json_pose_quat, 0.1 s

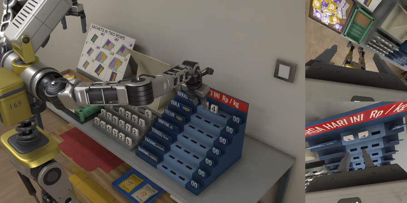R 557 -451 256, 37 0 -93, 1 -100 1, 37. L 402 220 469, 0 0 -100, 30 -95 0, 110. Base. Camera -445 -1208 1043, 59 61 -53, 71 -70 -2
{"right": {"position": [0.557, -0.451, 0.256], "rotation": [0.003, 0.982, 0.006, 0.189], "gripper": 0.037}, "left": {"position": [0.402, 0.220, 0.469], "rotation": [0.000, 0.988, 0.151, 0.000], "gripper": 0.110}, "base": [0.000, 0.000, 0.000]}

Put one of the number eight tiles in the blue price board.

{"right": {"position": [0.524, -0.418, 0.233], "rotation": [0.001, 0.982, 0.007, 0.187]}, "left": {"position": [0.403, 0.220, 0.469]}}
